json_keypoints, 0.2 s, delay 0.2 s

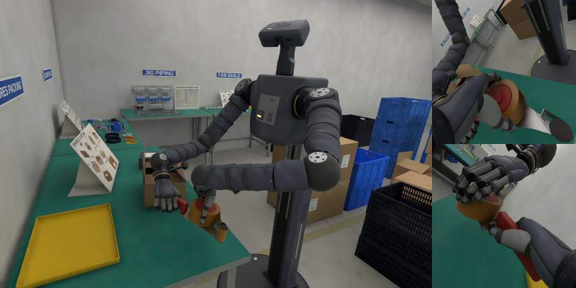R 545 40 96, 4 30 -95, 7 95 30, 0, tips 66 66 97, 21 43 83, 5 41 80, -10 37 81, -26 41 84. L 437 118 130, 5 -10 -99, 59 81 -5, 96, tips 9 5 124, 23 -109 120, 3 -111 123, -12 -110 120, -29 -106 100. Base. Camera 773 795 625, -45 -84 -30, -89 45 5
{"right": {"points": [540.4, 3.9, 210.5, 544.0, 30.5, 93.1, 545.4, 49.5, 99.1], "thumb": [65.8, 65.6, 97.4], "index": [21.1, 43.1, 82.6], "middle": [5.1, 41.0, 79.8], "ring": [-10.2, 37.1, 81.2], "little": [-25.5, 41.0, 83.8]}, "left": {"points": [430.9, 129.8, 249.5, 470.9, 164.9, 127.3, 402.9, 71.1, 133.2], "thumb": [8.6, 4.7, 123.6], "index": [23.3, -109.3, 120.1], "middle": [2.7, -111.2, 122.7], "ring": [-11.9, -110.3, 119.8], "little": [-28.5, -106.3, 100.5]}, "base": [0.0, 0.0, 0.000]}

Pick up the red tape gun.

{"right": {"points": [542.1, 3.2, 206.0, 548.0, 27.7, 88.3, 549.8, 46.8, 94.0], "thumb": [31.2, 65.8, 99.7], "index": [20.7, 43.3, 59.2], "middle": [6.0, 39.5, 64.9], "ring": [-9.9, 37.2, 58.4], "little": [-22.6, 38.0, 55.9]}, "left": {"points": [428.8, 129.1, 255.1, 464.5, 158.7, 132.6, 402.9, 74.0, 139.1], "thumb": [15.6, -36.3, 123.6], "index": [20.3, -93.3, 124.1], "middle": [3.7, -98.2, 123.7], "ring": [-11.9, -103.3, 121.8], "little": [-28.4, -106.3, 100.4]}}
